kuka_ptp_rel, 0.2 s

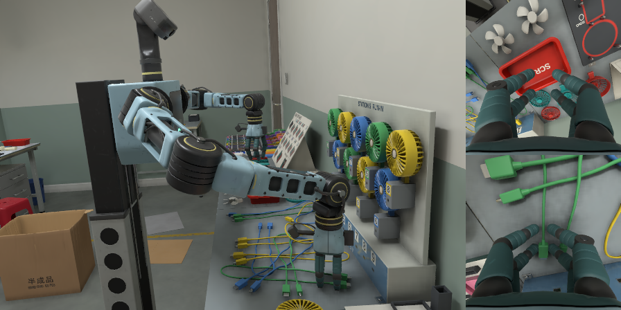R joints 56 59 -75 82 75 -74 -51, 488 -367 816, -1 0 -100, 28 96 0, 11, tips 19 -14 131, 19 13 131, -19 15 132, -19 -15 132. L joints 59 83 -64 126 84 -88 -76, 372 321 963, 0 0 -100, 48 88 0, 25, tips 18 21 131, 19 -20 131, -19 -21 131, -19 21 131. Torso joints 729. Base. Camera 302 -1109 1288, -2 98 -22, 100 0 -7

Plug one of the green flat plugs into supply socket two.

R: PTP_REL {A1 0.01, A2 -0.16, A3 -0.01, A4 -0.02, A5 -0.06, A6 -0.04, A7 0.14}
R: GRIP(0.7)
R: SET_thumb({thumb_x 0.0, thumb_y 2.0, thumb_z 0.0})
R: SET_index({index_x 0.0, index_y -2.9, index_z -1.0})
R: SET_middle({middle_x 0.0, middle_y 4.3, middle_z -0.8})
R: SET_ring({ring_x 0.0, ring_y -4.3, ring_z -0.8})
L: PTP_REL {A1 0.01, A2 -0.10, A3 0.00, A4 -0.10, A5 -0.01, A6 -0.05, A7 -0.02}
L: GRIP(25.6)
